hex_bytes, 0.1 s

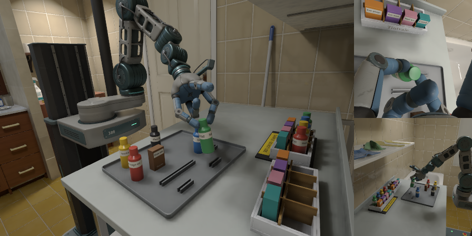R 58 166 488, 26 68 -69, -96 11 -26, 19, tips 0 -20 155, 126 0 136, 0 18 156, 24 0 99. Base. Camera 315, -2 30 95, 100 6 0

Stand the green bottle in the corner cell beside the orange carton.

8B774489486181A7BAF9D800800800800800800800800800800800800800800800
